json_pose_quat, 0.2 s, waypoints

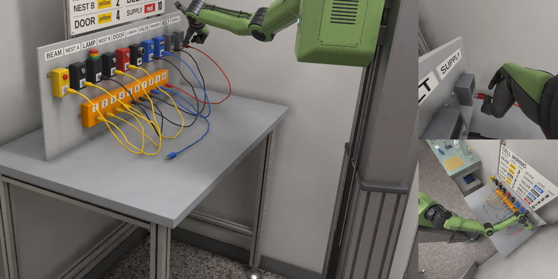R 481 -738 224, 41 -29 -86, -51 -86 5, 8, tips 17 30 106, 18 64 108, 7 43 73, -10 40 65. Base. Camera 250 1232 676, 6 -92 -40, -99 -9 6
{"arm": {"position": [0.481, -0.738, 0.224], "rotation": [0.090, 0.933, -0.249, 0.245], "gripper": 0.008, "thumb": [0.017, 0.030, 0.106], "index": [0.018, 0.064, 0.108], "middle": [0.007, 0.043, 0.073], "ring": [-0.010, 0.040, 0.065]}, "base": [0.000, 0.000, 0.000]}

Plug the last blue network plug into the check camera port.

{"arm": {"position": [0.453, -0.726, 0.230], "rotation": [0.133, 0.945, -0.215, 0.207], "gripper": 0.010, "thumb": [0.018, 0.029, 0.106], "index": [0.017, 0.065, 0.108], "middle": [0.007, 0.044, 0.074], "ring": [-0.010, 0.040, 0.066]}, "base": [0.000, 0.000, -0.001]}
